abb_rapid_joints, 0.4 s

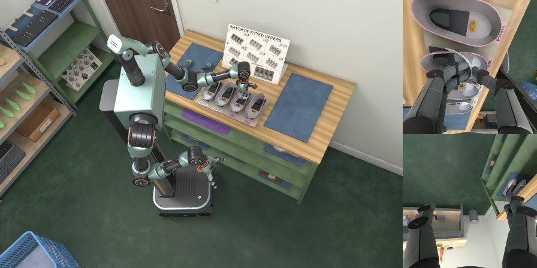R joints -21 9 140 7 -97 -67, 362 -254 200, 37 0 -93, 26 96 10, 126, tips 0 -75 146, 12 74 147, -12 74 147. L joints 21 7 84 10 -109 68, 511 269 132, -7 -5 -100, -37 -93 7, 2, tips 0 10 145, 12 -10 146, -12 -9 147. Torso joints 910. Base. Camera 496 -884 1726, -13 49 -86, 99 2 -14
T_ROB_R: MoveAbsJ [-20.9,9.1,140.2,6.6,-97.3,-66.9], vmax, fine, tool0;
T_ROB_R: g_MoveTo 126.1;
T_ROB_R: Set_thumb [0.0,-74.9,145.6];
T_ROB_R: Set_index [11.5,73.6,146.7];
T_ROB_R: Set_middle [-11.5,73.6,146.7];
T_ROB_L: MoveAbsJ [20.9,6.6,84.2,9.6,-108.8,68.2], vmax, fine, tool0;
T_ROB_L: g_MoveTo 2.2;
T_ROB_L: Set_thumb [0.0,9.9,144.8];
T_ROB_L: Set_index [11.5,-10.0,146.5];
T_ROB_L: Set_middle [-11.5,-8.7,146.7];
Set_torso [910.2];
Set_base [0.0,0.0,0.0];

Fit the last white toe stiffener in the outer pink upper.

T_ROB_R: MoveAbsJ [-21.0,9.1,140.3,6.5,-97.3,-66.9], vmax, fine, tool0;
T_ROB_L: MoveAbsJ [27.6,-2.6,70.5,3.4,-101.4,62.6], vmax, fine, tool0;
T_ROB_L: g_MoveTo 0.0;
T_ROB_L: Set_thumb [0.0,-1.1,139.8];
T_ROB_L: Set_index [11.5,0.8,141.7];
T_ROB_L: Set_middle [-11.5,1.2,142.7];
